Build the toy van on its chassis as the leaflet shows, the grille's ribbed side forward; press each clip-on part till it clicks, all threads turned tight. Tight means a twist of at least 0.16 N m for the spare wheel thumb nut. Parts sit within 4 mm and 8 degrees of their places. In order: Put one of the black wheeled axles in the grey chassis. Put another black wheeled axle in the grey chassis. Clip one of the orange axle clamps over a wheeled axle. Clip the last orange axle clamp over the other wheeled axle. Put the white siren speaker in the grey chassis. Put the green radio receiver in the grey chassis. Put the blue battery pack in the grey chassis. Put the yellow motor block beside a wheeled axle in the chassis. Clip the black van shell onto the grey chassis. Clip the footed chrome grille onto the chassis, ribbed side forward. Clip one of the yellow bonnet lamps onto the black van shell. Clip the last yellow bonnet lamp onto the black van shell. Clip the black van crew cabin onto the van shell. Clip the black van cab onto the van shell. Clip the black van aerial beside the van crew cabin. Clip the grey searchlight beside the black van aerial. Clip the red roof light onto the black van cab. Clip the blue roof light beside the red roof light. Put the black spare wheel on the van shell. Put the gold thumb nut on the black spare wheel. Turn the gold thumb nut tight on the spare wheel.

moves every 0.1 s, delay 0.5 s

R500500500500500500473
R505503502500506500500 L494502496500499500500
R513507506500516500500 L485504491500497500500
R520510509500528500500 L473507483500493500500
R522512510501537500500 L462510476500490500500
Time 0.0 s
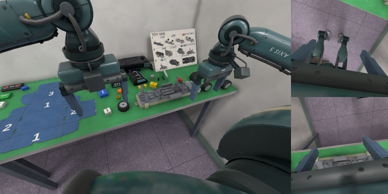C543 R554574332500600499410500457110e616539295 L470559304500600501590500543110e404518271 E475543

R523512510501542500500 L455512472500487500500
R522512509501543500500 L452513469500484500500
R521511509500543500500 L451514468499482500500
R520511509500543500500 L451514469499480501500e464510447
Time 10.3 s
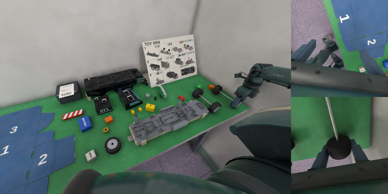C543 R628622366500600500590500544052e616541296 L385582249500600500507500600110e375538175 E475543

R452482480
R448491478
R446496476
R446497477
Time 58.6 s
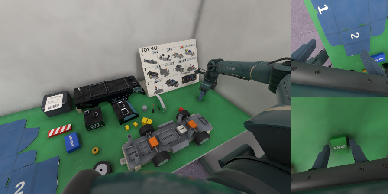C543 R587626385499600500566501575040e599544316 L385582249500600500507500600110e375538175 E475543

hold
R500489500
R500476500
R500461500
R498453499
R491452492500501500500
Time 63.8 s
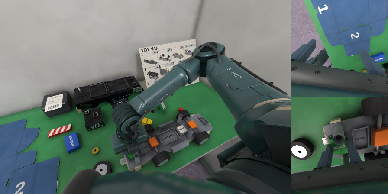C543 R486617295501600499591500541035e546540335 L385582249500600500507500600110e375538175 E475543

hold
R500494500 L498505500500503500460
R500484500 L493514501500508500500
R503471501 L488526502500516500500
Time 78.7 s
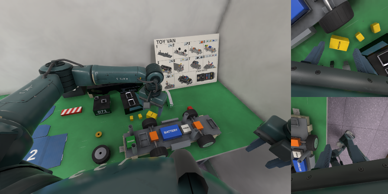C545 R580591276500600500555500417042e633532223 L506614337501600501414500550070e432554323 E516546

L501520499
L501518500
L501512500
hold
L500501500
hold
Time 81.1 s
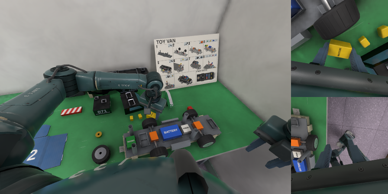C546 R580591276500600500555500417042e633532223 L506621336501600501413500550049e433558322 E516546

L493466476500514501500
L489484463500527500500e487491498
L487501455500535500500e486498497
L487511453500538500500e489503497
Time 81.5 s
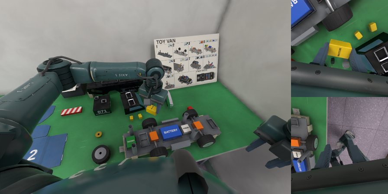C546 R580591276500600500555500417042e633532223 L506604336501600501413500550049e431550324 E516546

L487515455500536500500
L489516459499530500500
L492519469499519500500
L495522481499510500500
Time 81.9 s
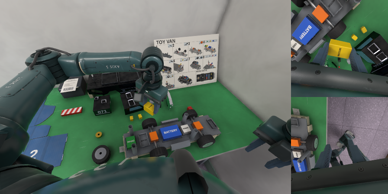C545 R580592276500600500555501417042e633533223 L502597322501600502434499575049e427546324 E516546

L497520491
L499514497
L500507500
hold
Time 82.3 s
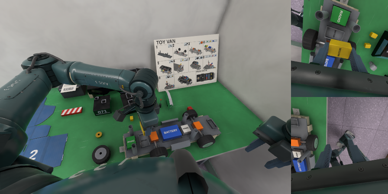C545 R580592276500600500555500417042e633533223 L498603305501600501472499596049e425550322 E516546

hold
L500500500
hold
L501503499501500501500
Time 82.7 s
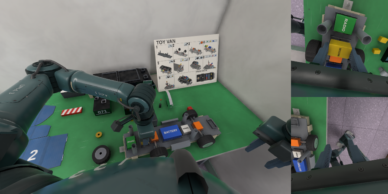C545 R580592276500600500555500417042e633533223 L497610302501600501475500597049e424553322 E516546

L501507499501501501500
L501508499
L500508500
L500507500
L500506500
L500503500
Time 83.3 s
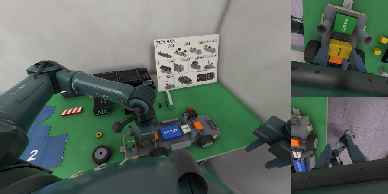C545 R580592276500600500555500417042e633533223 L497611302500600501475499597049e425554322 E516546

hold
hold
L500500500
hold
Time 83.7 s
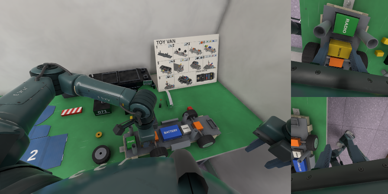C545 R580592276500600500555500417042e633533223 L497614302500600501476499597049e425556321 E516546

hold
hold
L500500500500500500510
L500500500500500500509
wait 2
L500497500
L500488500
L499476502
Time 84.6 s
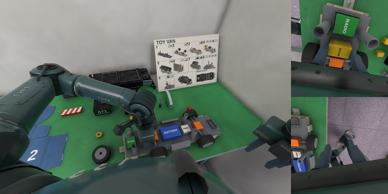C545 R580592276500600500555500417042e633533223 L497614302500600501476499597057e425556321 E516546

L497462505
L493458511500502500500
L486463524500508500500
L479475537500514501540
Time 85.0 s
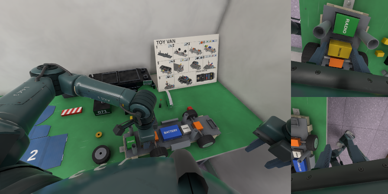C545 R580592276500600500555500417042e633533223 L497613302500600501476499597058e425555322 E516546

L474489545500519501540
L473499548499522500540
L472503549500525500538
L472504549500527500500
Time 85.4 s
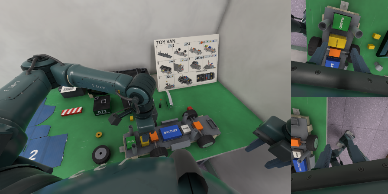C545 R580592276500600500555500417042e633533223 L495598305501600502478499598058e421546322 E516546

L472504549500528500500
L473504549500529500500
L473504549501530500500
L473503549501531500500
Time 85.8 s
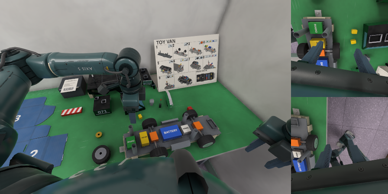C545 R580592276500600500555500417042e633533223 L484593325500600501506499600086e408544317 E516546

L472503549500531500500
L473503549500529500500
L473504548501528500500
L474504548501526501500
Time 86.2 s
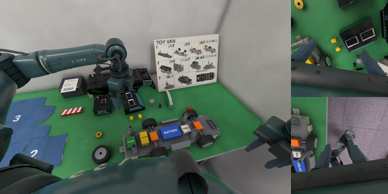C545 R580592276500600500555500417042e633533223 L472595345500600500546499589110e404543314 E516546

L474503547501523501500
L477503544501520500500
L480502537501515500500
L485502529501511500500
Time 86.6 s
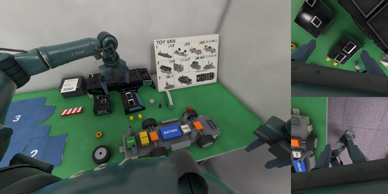C545 R580592276500600500555500417042e633533223 L460596366501600500579499562110e406543315 E516546

L490501521500507500500
L495501513500504501500
L498500506
hold
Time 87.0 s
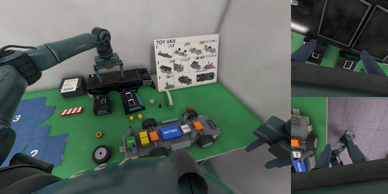C545 R580592276500600500555500417042e633533223 L449598385500600500594499534110e414543319 E516546

hold
hold
L501509502501501499500
L502517503
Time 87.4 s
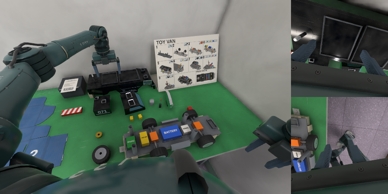C546 R580592276500600500555500417042e633533223 L445598393500600500597500526110e420543322 E516546

L502520502
L501516501
L500509500
hold
L500502500500500500460
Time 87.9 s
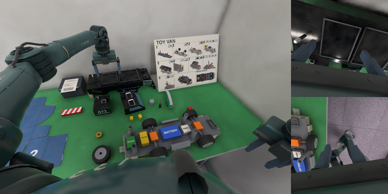C545 R580592276500600500555500417042e633533223 L445600393500600501597499525110e420545322 E516546

L500502500500500500460
L499502500500500501460
L500502500500500501490
L500502500500500501490
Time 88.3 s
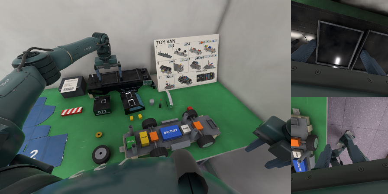C545 R580592276500600500555500417042e633533223 L445605394501600502597499525110e421546322 E516546

L500502500500500501490
hold
hold
hold
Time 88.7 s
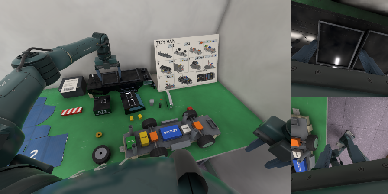C545 R580592276500600500555500417042e633533223 L445605394501600502597498525102e421546322 E516546

hold
L500490500
L500477500
L500458500
L500447498
L501445487
L502453473
L501470459e460488481
L502485448
L506494442
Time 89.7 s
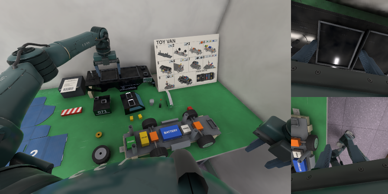C546 R580592276500600500555500417042e633532223 L445594394500600502597500525102e420540322 E516546

L511496440
L518496442
L525496445
L534495450
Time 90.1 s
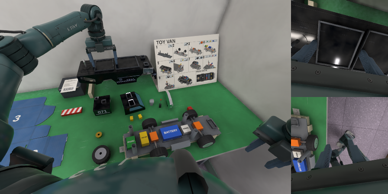C546 R580592276500600500555500417042e633533223 L446577381500600502597500525102e405534315 E516546

L540496453
L545495457
L546495459e523493516
L547495460e528491518
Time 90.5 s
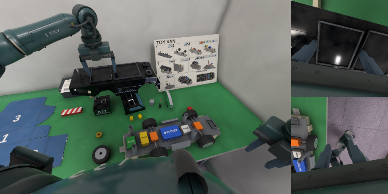C545 R580592276500600500555500417042e633533223 L452576356500600502597499525102e395535308 E516546

L547495460
L547495460
L546495461
L545495462
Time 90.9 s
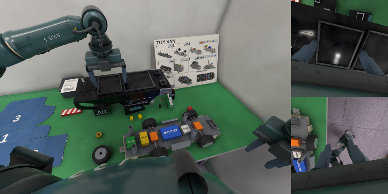C546 R580592276500600500555500417042e633533223 L469574337500600502597500525102e401534312 E516546

L543496463
L536503469
L527511478
L515516488e515505503
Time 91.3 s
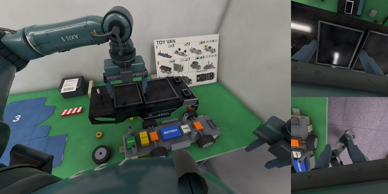C546 R580592276500600500555500417042e633533223 L488572321500600502597500525102e417531320 E516546

L505515496e504506501
L500509499e499503500
L500503500
hold
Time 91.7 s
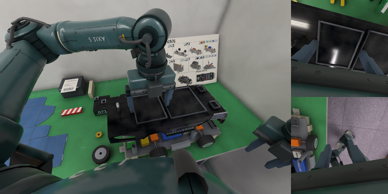C545 R580592276500600500555500417042e633533223 L505573307500600502597500525102e434529325 E516546

hold
L500507501
L500515502
L500520501500500499500
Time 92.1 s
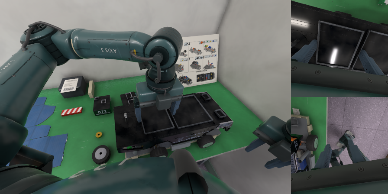C546 R580592276500600500555500417042e633533223 L508578304500600501597499525102e436531325 E516546

L500521500
L500521500
L500521500
L500517500
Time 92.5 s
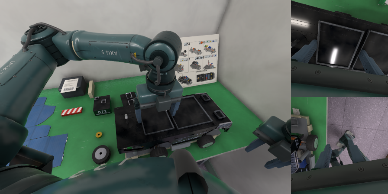C545 R580592276500600500555500417042e633533223 L508581305500600501597499525102e436533325 E516546

L500513500
L501510500
L500508499
L500504500
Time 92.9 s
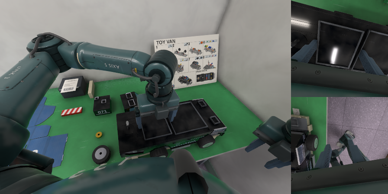C546 R580592276500600500555500417042e633533223 L508591305501600501597499525102e435538325 E516546

L500501500
hold
hold
L500504500
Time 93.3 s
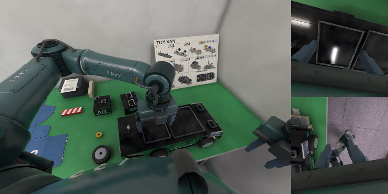C546 R580592276500600500555500417042e633533223 L508596305501600501597499525102e435541325 E516546

L500507500
L500510500
L500512500
L501512500
hold
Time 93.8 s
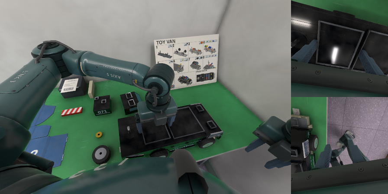C545 R580592276500600500555500417042e633533223 L508596305501600501597498525102e435541325 E516546

hold
L501507500
L500502500
L500501500
L501502500500500500510
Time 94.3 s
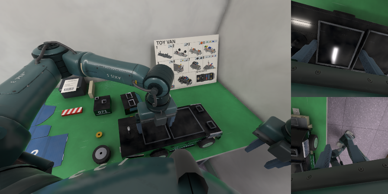C545 R580592276500600500555500417042e633533223 L508597305502600502597498525102e435542326 E516546

hold
hold
L499502500
L499500500
L499490500
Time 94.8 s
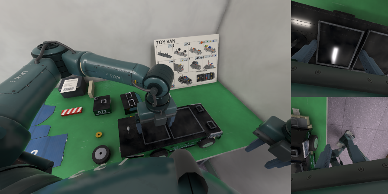C545 R580592276500600500555500417042e633533223 L508597305502600502597498525102e435541325 E516546

R499499501500500500497 L499477500
R497493505500499500500 L499463501
R493487511500497500500 L497457503500497501460
R485490525500494500500 L493467508500484501460
R477497539500490500500 L489482512499469500460e486487497
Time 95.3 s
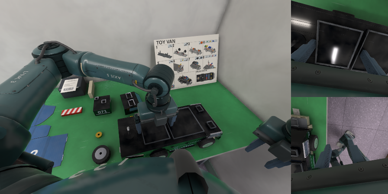C545 R580592276500600500555500417042e633533223 L508596305502600501597498525110e435541325 E516546

R472502547500486500500 L488496514499459500460e483493497
R470502549500483500500 L488503513500455500460e484498497
R470502549500481500500 L489506512500454500460e485501497
R470501549500480500500 L489506512500454500460e485501497
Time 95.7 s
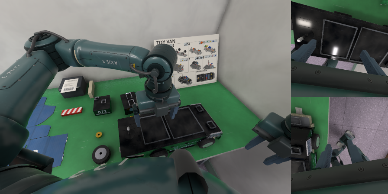C545 R578588280500600500558500418039e632530231 L507581306501600502596498529100e434533325 E516546

R470502549500479500500 L488506513500453500466e488499496
R471502549501478500500 L487507514500453501500
R471502549501478500500 L485508517500454500500
R471501550501478500500 L483509519500454500500
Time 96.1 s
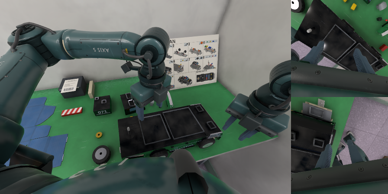C545 R566589299500600500574500433039e623527255 L502579311501600501563498578064e427531324 E516546

R471501550500479500500 L483508518500454500500
R472502549500480500500 L485507516500454500500
R472502549500481500500 L488506514500454500500
R472505548501483500500 L489506512500454500500
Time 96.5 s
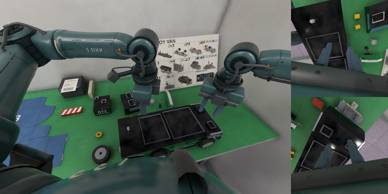C546 R553589320500600499591500459039e609527274 L496582317500600501499499600028e421531322 E516546

R475516543501486500500 L489506512500454500500e489498495
R480528536501490500500 L489506512500454500500
R489533523 L489508513500454500500
R496533511501498499500 L488514513500456500500
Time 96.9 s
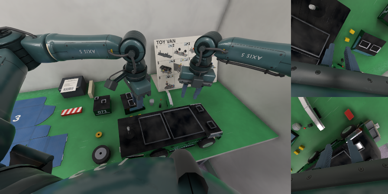C545 R541590341499600499599500487039e589530288 L490585324500600501436499577026e414533320 E516546

R501527504 L490524510500471500500
R500518501 L494531507500487500500
R501509501 L497528503
L500519501500499500500
